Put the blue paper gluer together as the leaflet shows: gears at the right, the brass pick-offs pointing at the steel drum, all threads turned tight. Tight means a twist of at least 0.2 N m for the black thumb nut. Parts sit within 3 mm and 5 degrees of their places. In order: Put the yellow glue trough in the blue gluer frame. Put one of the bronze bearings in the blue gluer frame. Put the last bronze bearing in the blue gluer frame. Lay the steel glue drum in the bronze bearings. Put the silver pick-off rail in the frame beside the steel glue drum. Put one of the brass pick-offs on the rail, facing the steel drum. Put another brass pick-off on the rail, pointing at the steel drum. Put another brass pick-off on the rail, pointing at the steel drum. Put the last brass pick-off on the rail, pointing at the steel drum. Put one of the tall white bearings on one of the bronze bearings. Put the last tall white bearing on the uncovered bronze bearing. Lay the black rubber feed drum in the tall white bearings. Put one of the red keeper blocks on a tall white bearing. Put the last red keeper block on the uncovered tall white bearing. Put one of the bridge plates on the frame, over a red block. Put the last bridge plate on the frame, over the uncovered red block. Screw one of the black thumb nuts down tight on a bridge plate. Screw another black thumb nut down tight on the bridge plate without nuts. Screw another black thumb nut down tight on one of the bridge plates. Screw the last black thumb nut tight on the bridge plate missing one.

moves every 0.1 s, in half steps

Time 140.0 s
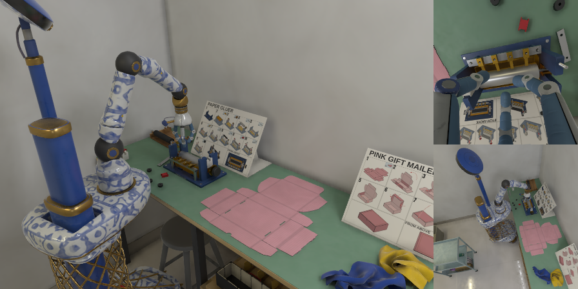C525 R449685657501600497507503600037t500462647i518511647m482510647e413578602

R382500561501598498500
R382502561500598500500
R382506561502596501500
R385516560503594500500
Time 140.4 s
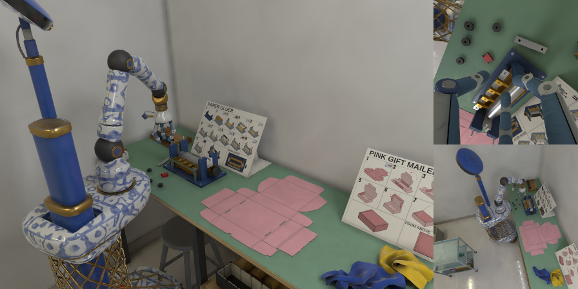C525 R424686670501600498571501570037t500462647i518511647m482510647e404577608

R386526559501594498500
R389538558501592498500e481516553
R389548558503590500500
R390552557503590500500
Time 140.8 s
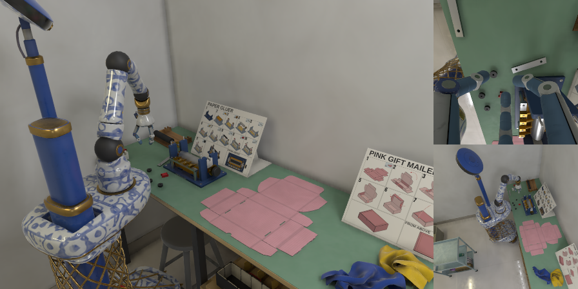C525 R401695683501600498600500510037t500462647i518511647m482510647e399580619

R390552557503590500500
R390552557503590500500
R393552556504588498500
R400550554504584498500
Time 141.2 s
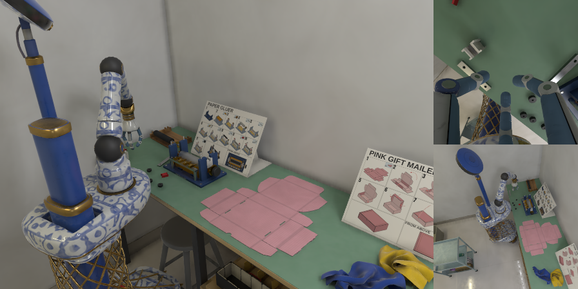C525 R377705695501600499584499446037t500462647i518511647m482510647e387588634

R409548548503574500500
R437538533503554500500
R463526520503532500500
R483512510503514500500
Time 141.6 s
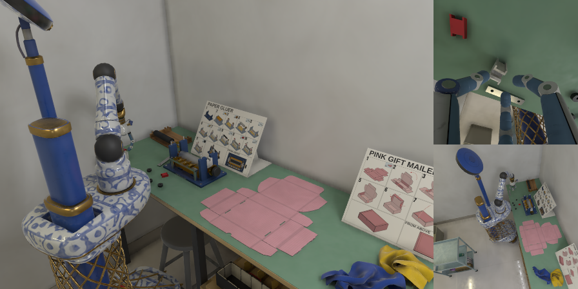C525 R366712702501600500562499421037t500462647i518511647m482510647e376596642

R495504504502504501500
hold
hold
R500506503
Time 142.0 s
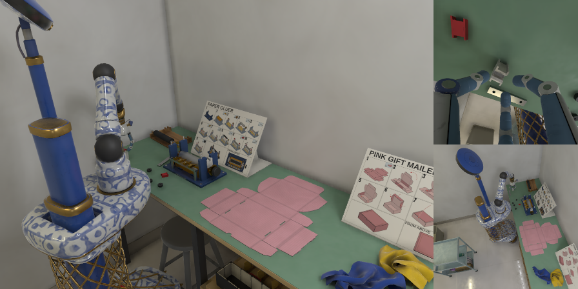C525 R365713702500600500560500420037t500462647i518511647m482510647e376596642

R501516506
R501530506
R502538501
R501528498
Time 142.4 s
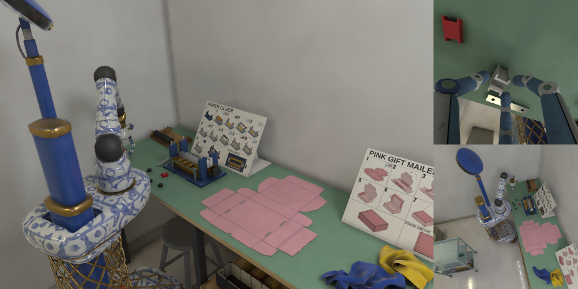C525 R365718703500600500560500420037t500462647i518511647m482510647e375600645

R500516500
hold
hold
hold
Rt500505500i498498500m503499500
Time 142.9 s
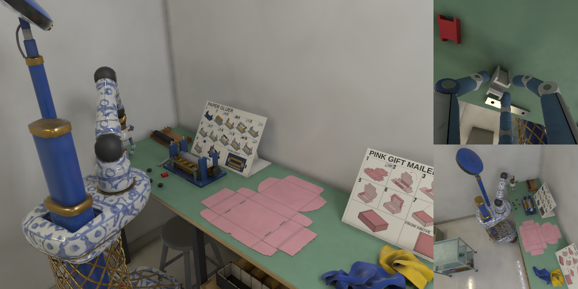C525 R365720703500600500560500420037t500462647i518511647m482510647e375601646

hold
Rt500505500i498498500
Rt500505500i497499500m502498500
Rt500505500i497499500m502498500
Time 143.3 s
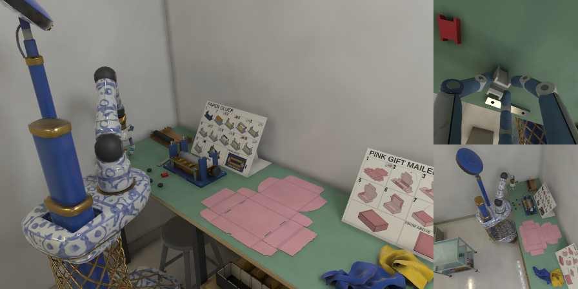C525 R365720703500600500560500420028t500469647i515509647m485509647e375601646

Ri497499500m502498500
Ri497498500m503499500
Rt500503500
Rt500504499i498498500m503498500
Ri498498500
